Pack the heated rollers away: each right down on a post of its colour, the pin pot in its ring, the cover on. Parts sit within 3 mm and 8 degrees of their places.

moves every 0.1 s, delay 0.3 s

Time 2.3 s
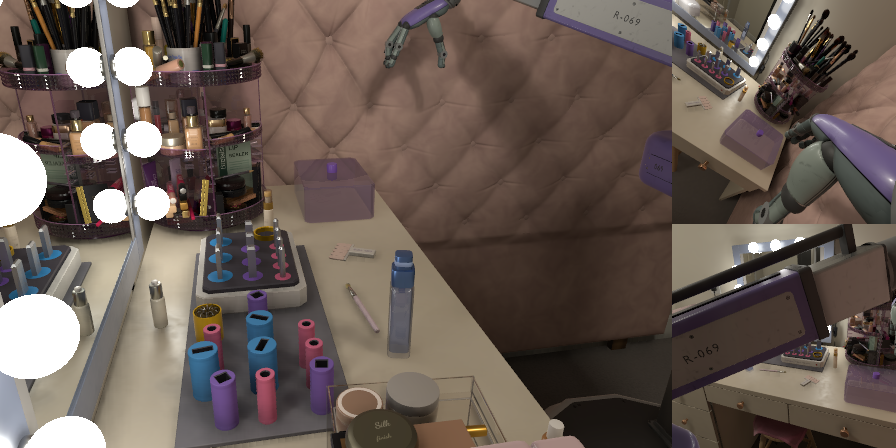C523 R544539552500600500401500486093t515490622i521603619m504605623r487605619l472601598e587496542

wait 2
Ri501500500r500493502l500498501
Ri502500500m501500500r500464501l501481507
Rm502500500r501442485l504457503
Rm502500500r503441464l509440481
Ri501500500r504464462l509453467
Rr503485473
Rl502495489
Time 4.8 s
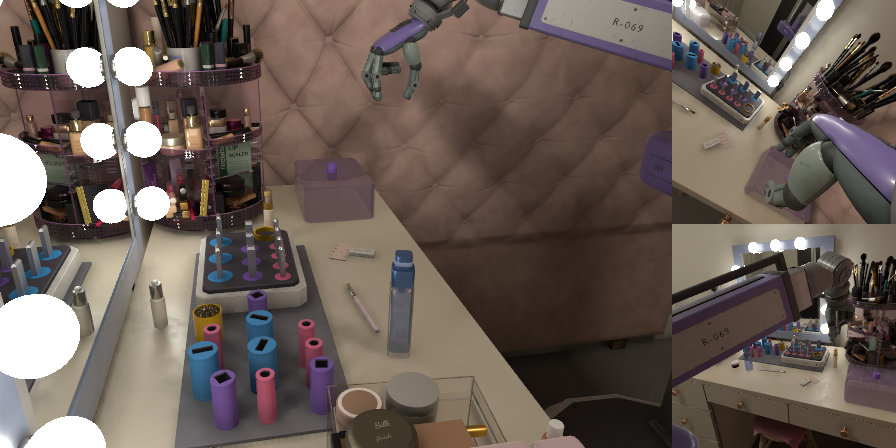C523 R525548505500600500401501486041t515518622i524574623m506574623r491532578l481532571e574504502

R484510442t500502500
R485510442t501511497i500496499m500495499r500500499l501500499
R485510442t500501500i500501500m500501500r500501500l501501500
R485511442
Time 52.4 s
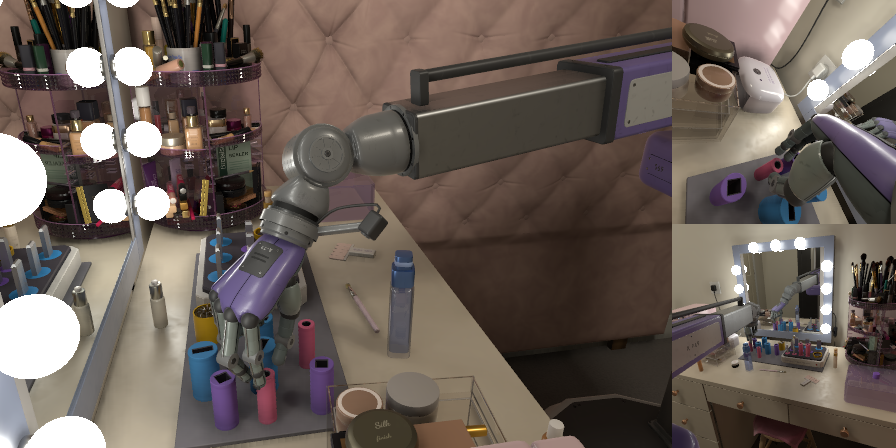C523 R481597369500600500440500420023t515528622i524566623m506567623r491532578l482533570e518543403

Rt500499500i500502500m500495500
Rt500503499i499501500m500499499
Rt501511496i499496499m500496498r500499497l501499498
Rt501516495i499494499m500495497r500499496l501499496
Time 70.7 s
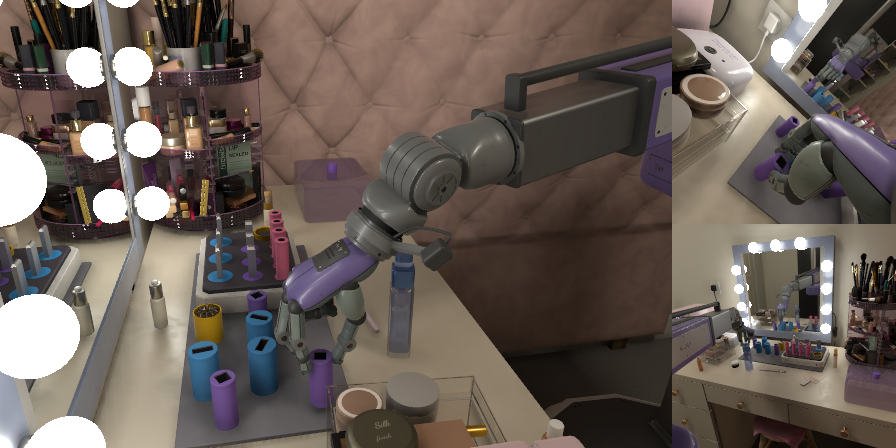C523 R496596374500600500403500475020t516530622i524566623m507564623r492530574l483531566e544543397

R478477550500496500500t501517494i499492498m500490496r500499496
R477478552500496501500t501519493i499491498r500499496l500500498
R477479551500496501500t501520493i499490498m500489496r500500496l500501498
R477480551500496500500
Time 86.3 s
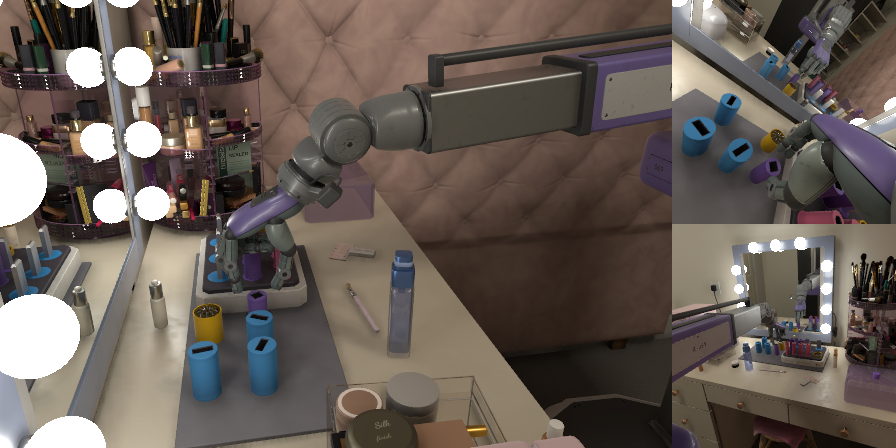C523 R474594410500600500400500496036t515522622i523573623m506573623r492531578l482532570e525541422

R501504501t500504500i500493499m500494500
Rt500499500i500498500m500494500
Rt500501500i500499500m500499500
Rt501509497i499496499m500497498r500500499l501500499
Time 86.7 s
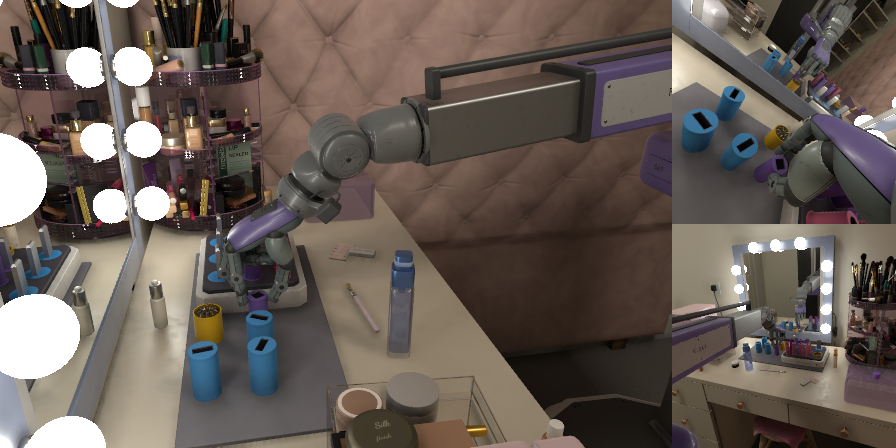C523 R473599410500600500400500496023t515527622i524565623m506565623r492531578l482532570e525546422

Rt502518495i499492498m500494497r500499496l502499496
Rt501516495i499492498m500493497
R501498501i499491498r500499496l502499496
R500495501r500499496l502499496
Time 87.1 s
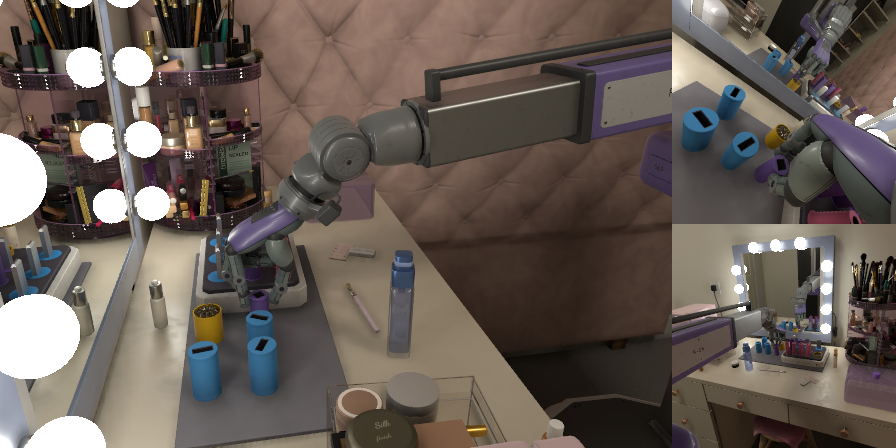C523 R473599410500600500400500496021t515527622i524563623m506563623r492531578l482532570e525546422

R500488501r500499496l501499496
R500480501r500499496l501499496
R501468503500501500500r500499496l501500497
R500458507500502500500t502514496r500499496l501500497
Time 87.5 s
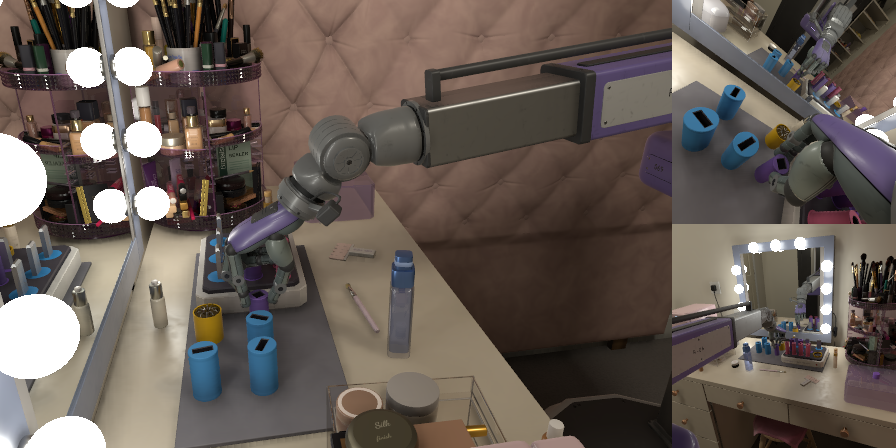C523 R473599410500600500400500496019t515528622i524563623m506563623r492530573l483531565e525546422

R499452513500504500500r500499496
R497451520500506500500r500499496l500501499
R495456530500509500500r500500496l500501499
R492464540500512500500t502515495m499492497l500501499
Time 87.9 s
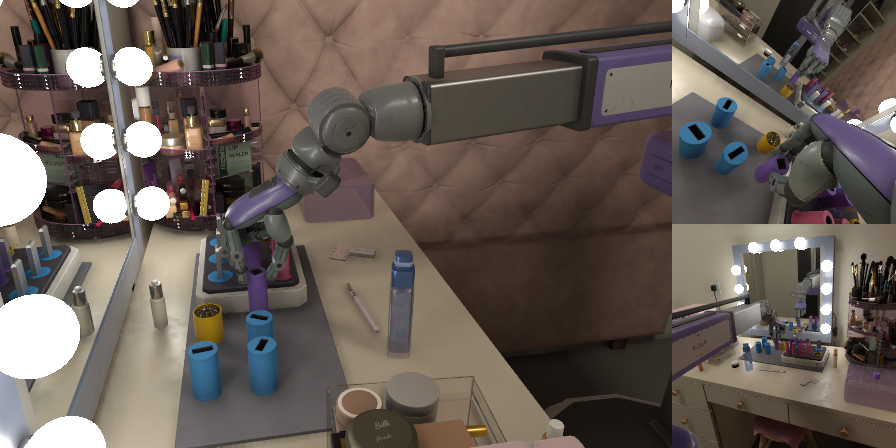C523 R473588411500600500400500498019t515528622i524563623m506563623r492529569l484530560e525537422

R491477548500515500500t502518494i498490498m499491497
R490489552500517500500t503520493i498489497m500490496r499501498
R490498554501518500500i498488497r499501498
R490502554501518500500t503521493
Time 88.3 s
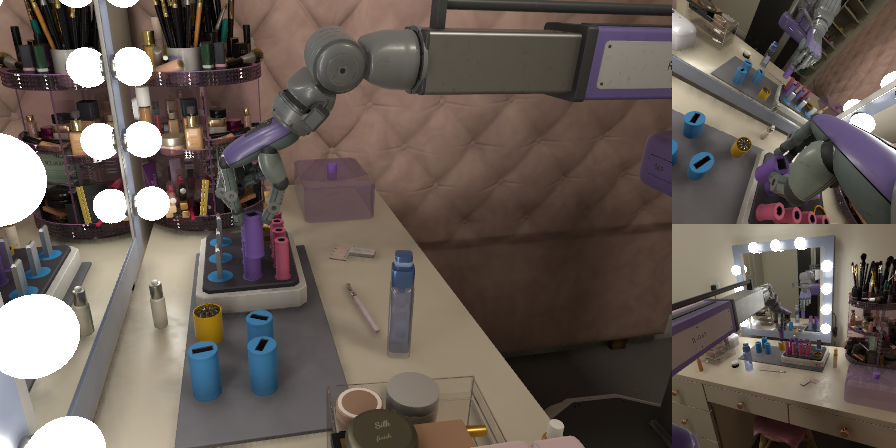C523 R471571423500600500401500511019t515528622i524563623m506563623r493528565l483531557e523521431

R491504551500516500500r500500498
R492505545500514500500
R494506534501511500500
R496506523501508500500
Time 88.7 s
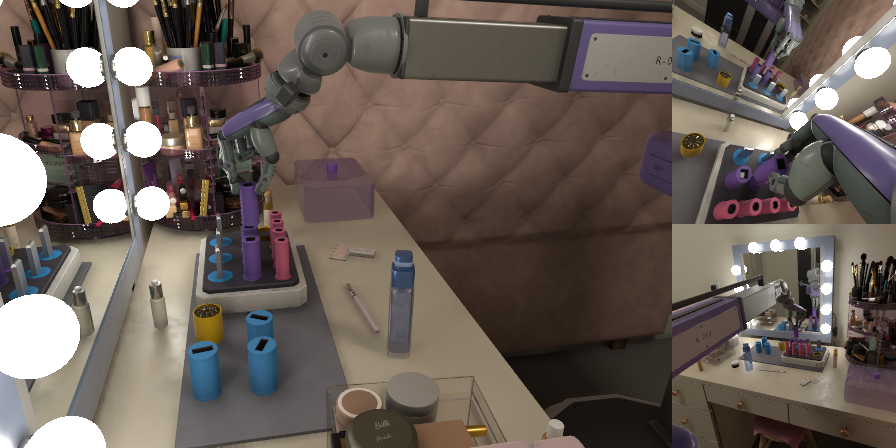C523 R467570441500600500405500531019t516528622i524563623m507562623r492529564l483531557e520521440

R499503511t502518493i498489497m499492496
Rt501514495i498492498m499494497
R501499501
Rm500494498
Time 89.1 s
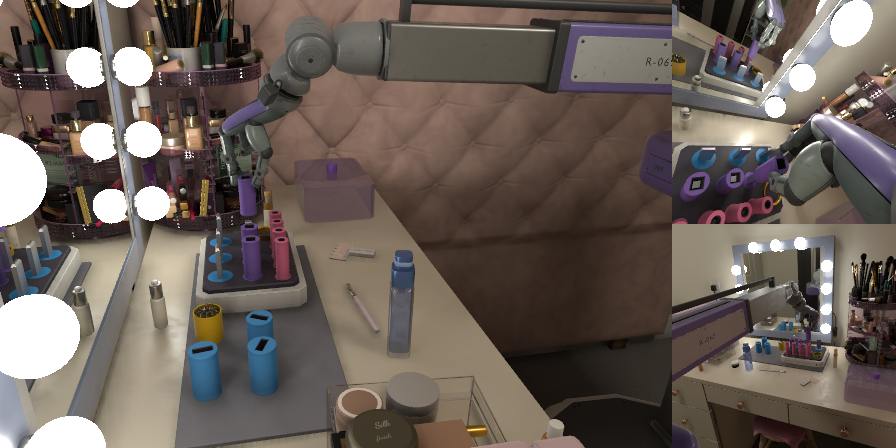C523 R464572455500600500411500546019t516529622i524563623m507562623r492529564l483531557e516523448

hold
R501501501499499501500
R501506502498499502500
R501510502498499502500
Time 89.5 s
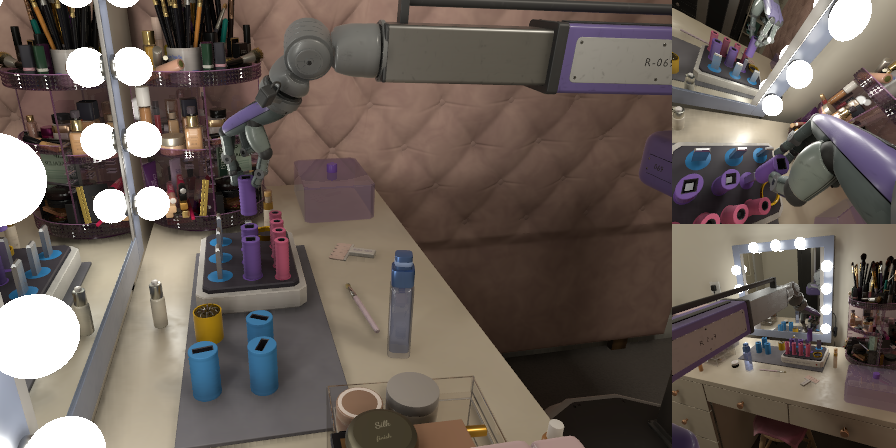C523 R464573456500600500412500547019t515528622i524563623m506563622r492529564l483531557e516523449

R501512501
R501515500
R501522501
R501526501
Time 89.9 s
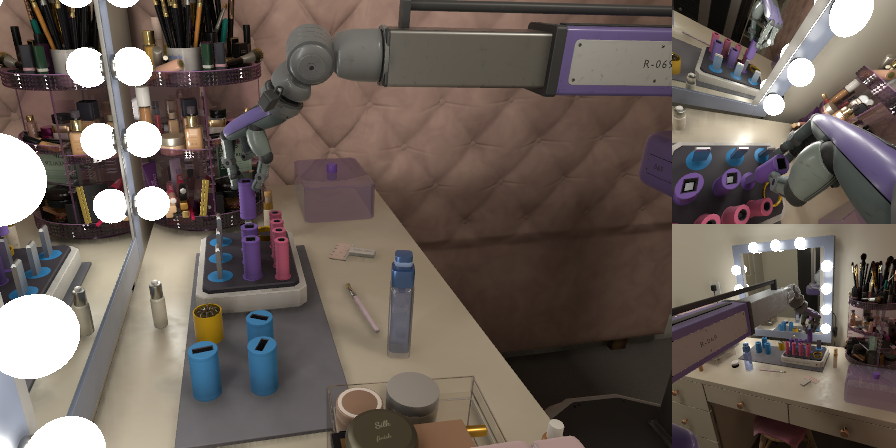C523 R464575456499600498411500546019t515529621i524563623m506563623r492529564l483531557e516525450

R501524501
R501517500
R501511501
R501505501
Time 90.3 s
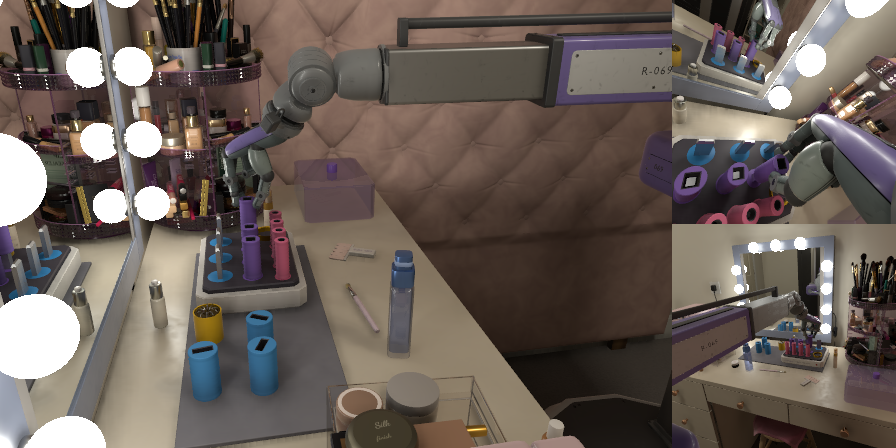C523 R464583456498600498411499546019t515529621i524563623m506563623r492529564l483531557e517532450

hold
hold
hold
R501500501t501507498i499495499m500497499r500500499
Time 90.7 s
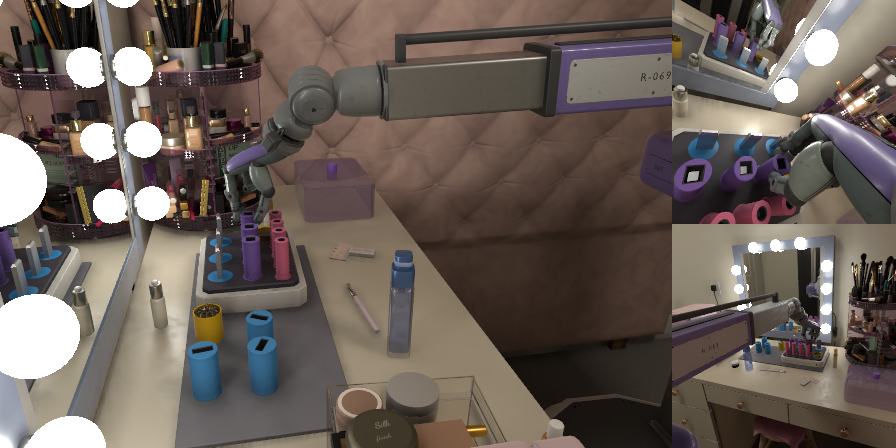C523 R464589456498600498411499546019t515528622i524563623m506563623r492529564l483531557e517537450

Rt499500500i500499500m500501500r500500501l501500500
Rt500499500i500501500r500500499l500500499
R501500501m500501500r500500499l499500500
Rt500499500i500501500m500501500l500500501
Ri500501500m500501500l500500501
R500498500t500495500i500506500m500505500r500500501
R500495500t500492500i500512500m500510500r499501507l500500505
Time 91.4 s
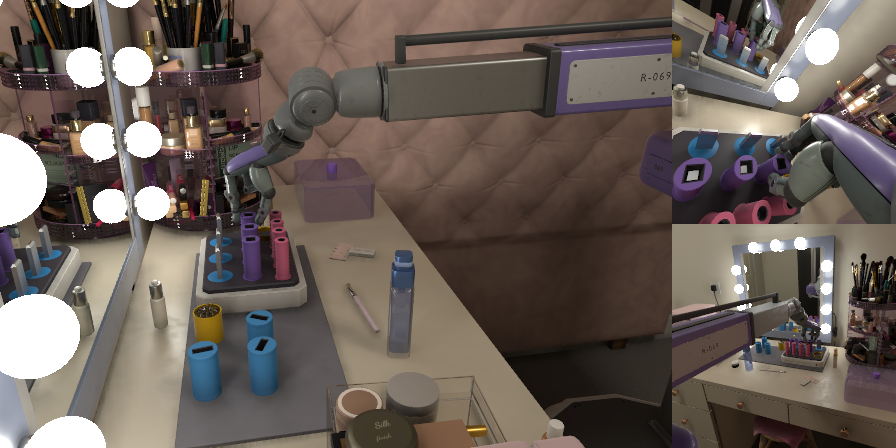C523 R464589456498600498411499546023t516526622i524565623m506564623r492529564l482531556e517537450

R501488499t500492500i500511500m500511500r499501505l500501509
R501481495500499500500t500496500i500506499m500507500l500500506
R501477482r500501507l500500506
R500477468500499500500r500501507l500500505
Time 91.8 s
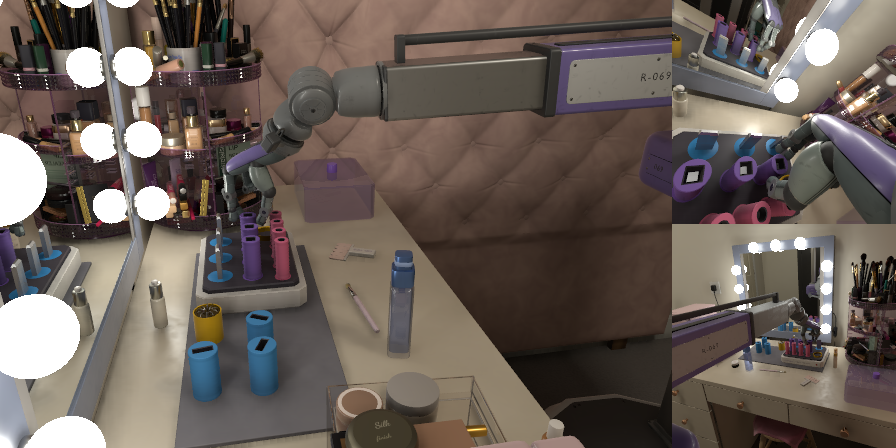C523 R464588456498600498411499546037t515521622i524574624m506572623r492529568l482531560e516537450

R500487455500499500500r500500505l500500505
R499496447500498500500r499501503l500502504
R499505443500498500500
R499510443500498500500l500501502
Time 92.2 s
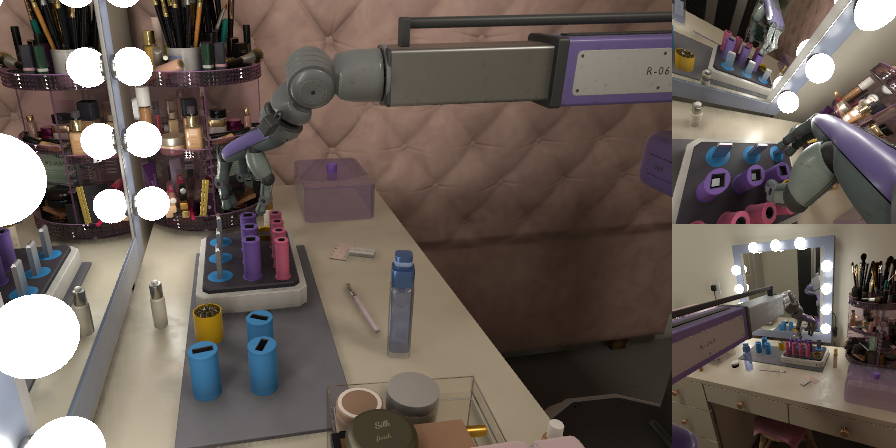C523 R464580445498600498410499544044t515518622i524577623m506577623r492530577l482531568e516530441

R499512443500498500500
R499512443500498500500
R499512443500498499500
R499512444500498499500
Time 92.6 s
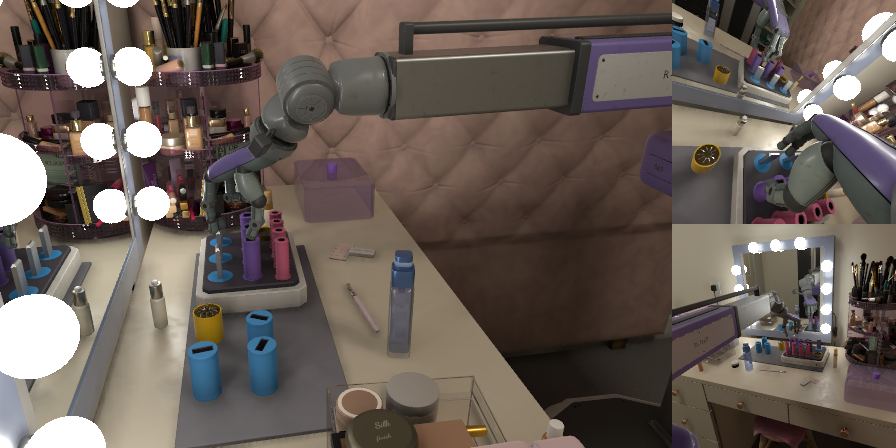C523 R463583426499600499409499542044t515518622i524577623m506577623r491531579l482532570e515532427

R499512444500498500500
R499511445500498500500
R500511448500498500500
R500510453500498500500
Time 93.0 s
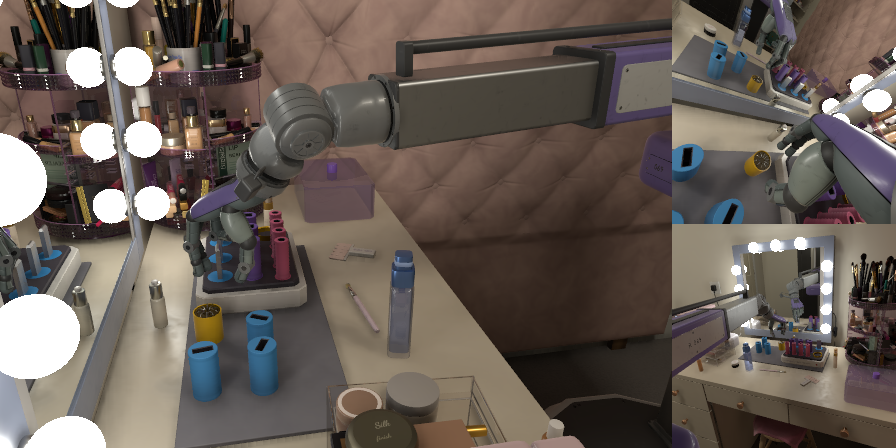C523 R462588404500600500408500540044t515518622i524577623m506577623r491531579l482532570e513536408

R500507464
R500504475
R501501488
hold
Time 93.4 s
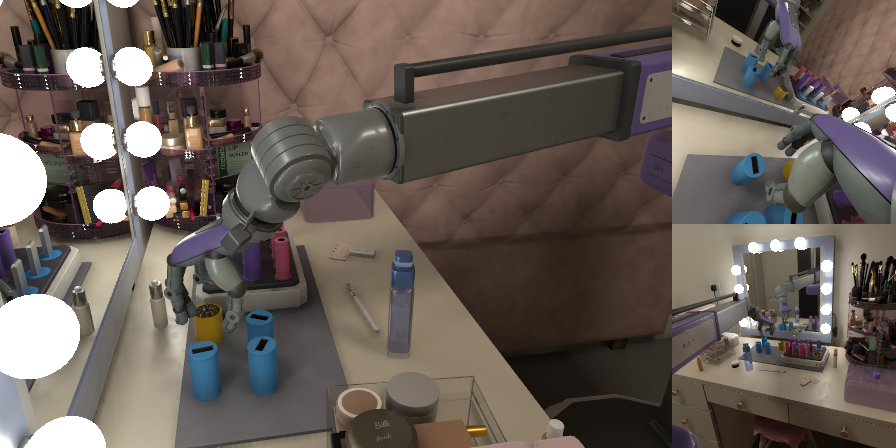C523 R462593384500600500407500538044t515518622i524577623m506577623r491531579l482532570e512540390

hold
hold
R500506501t500503500i500497500m500496500
R500514501t500505500i500495500m500495500
R500515501m500495500
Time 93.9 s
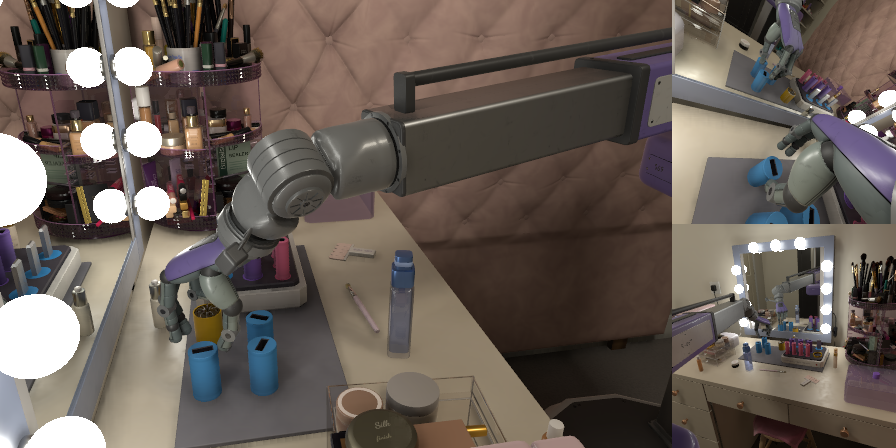C523 R462594379500600500407500538044t515518622i524577623m506577623r491531579l482532570e512542384

R501510501t500504500i500496500m500494500
R501504501t500503500i500496500m500495500
R501501501t500504500i500496500m500494500
Rt499504500i500496500m500494500
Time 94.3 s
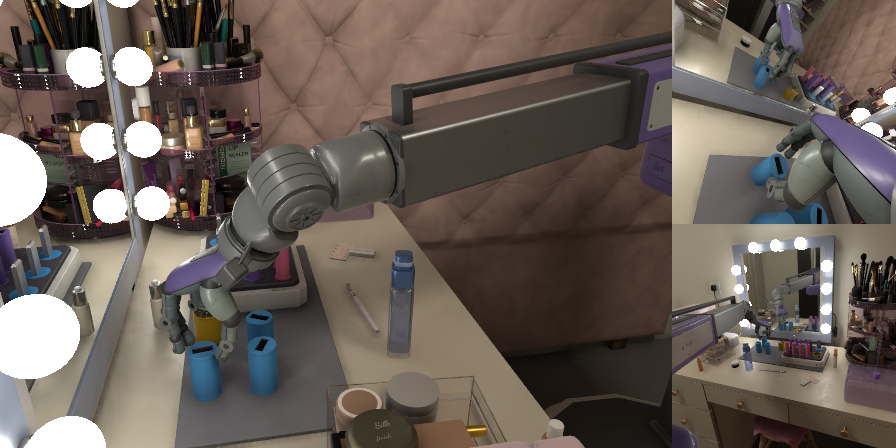C523 R462598379500600500407500538035t515522622i524573623m506572623r491531579l482532570e511545384

Rt499499500i500496500m500500499
Rt500502499i499500500m500498499
Rt501512497i499497499m500494498r500499497l501500499
Rt502521494i499493498m499489497r501499496l502499496
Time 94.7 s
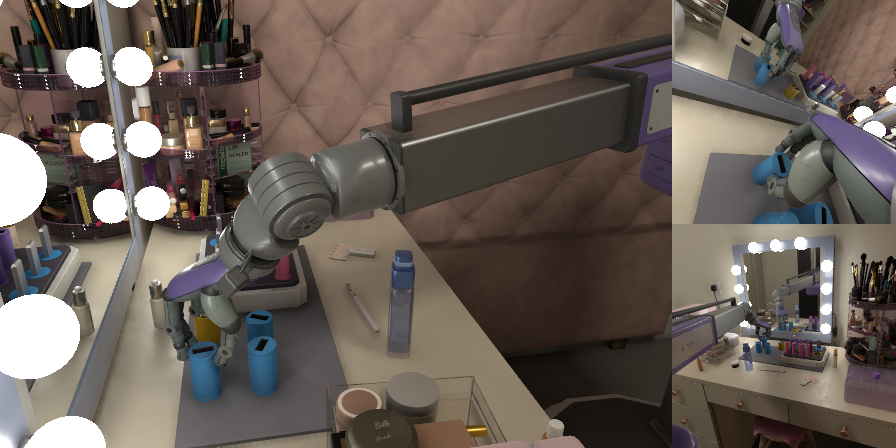C523 R462599379500600500407500538028t515524622i524568623m506566624r491531579l482532570e511546384

Rt502522493i499490498m499488496r501499496
R500497501r500499496l502499496
R500495502500499500500m500488495r500499496l501499496
R500487505500497500500t501516495i499492498m500490496r500499496l501499496
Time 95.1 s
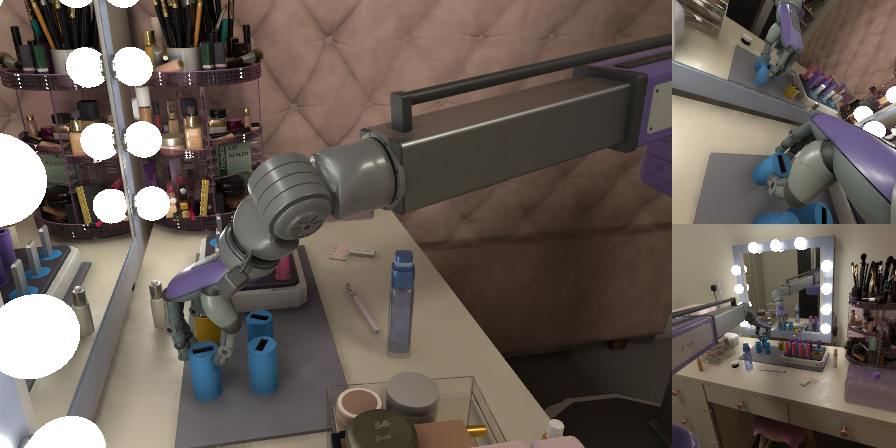C523 R462599379500600500407500538026t515526622i524568623m506566623r492531576l483531568e511547384

R500480509500495500500r500499496l501500496
R499475518500490500500r500499496l501500497
R498474527500485500500r500499496l501500497
R497476534500481500500r500499496l500500498
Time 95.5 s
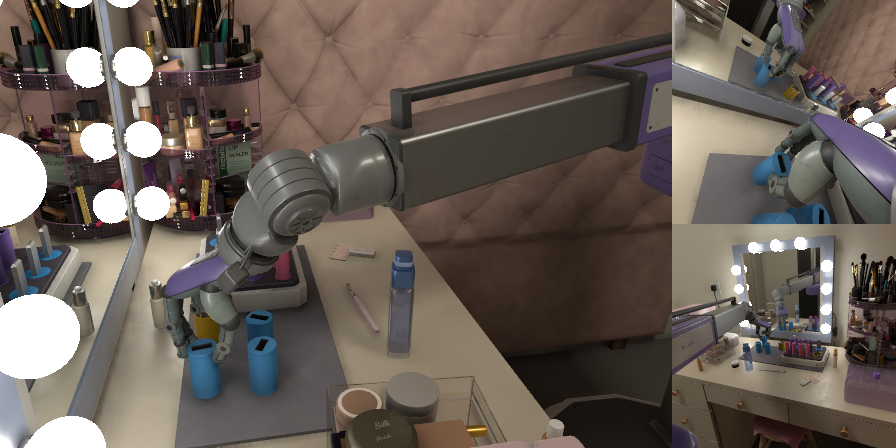C523 R461598380500600500407500536026t515526622i524567623m506566623r492530572l483530563e511545385

R496479536500479500500t502519494i498492498m500489496r500499496
R496482536500479500500t502522493i498490498m500488495r500500496l500501499
R496483536499479500500t502524492i498489498m499487495l500501499
R496483536499479500500m499487495
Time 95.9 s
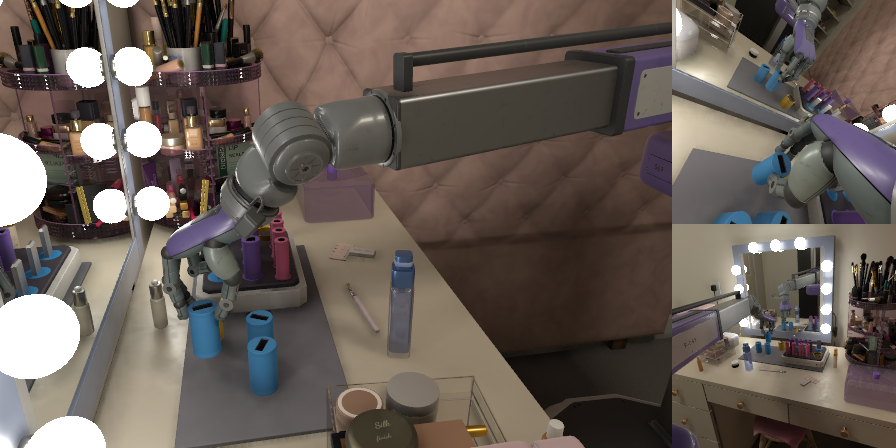C523 R461589388500600500402500519026t515526622i524567622m506565623r492528568l484530559e512537397

R496483537500479500500r500501497
R496483537500479500500
R496483537500479500500
R496483537500479500500
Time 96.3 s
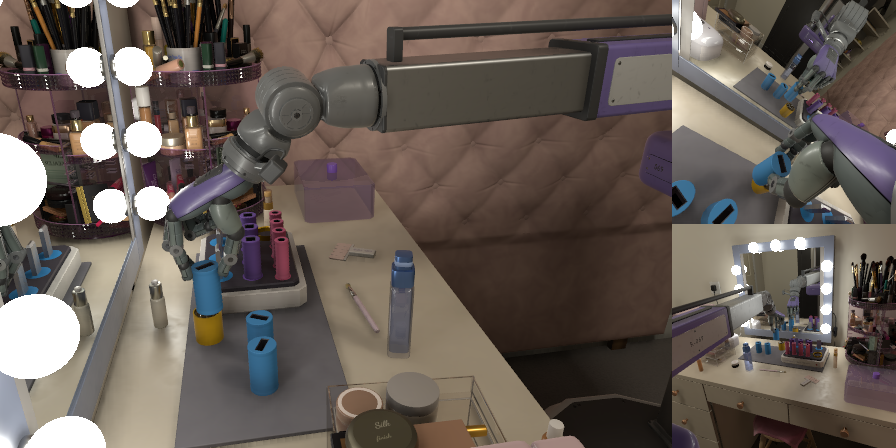C523 R459583402500600500400500491025t516526622i524567623m506565623r492528565l483531557e510532416

R497483537500478500500
R496483537500478500500
R496483536500478500500
R496484536500479500500
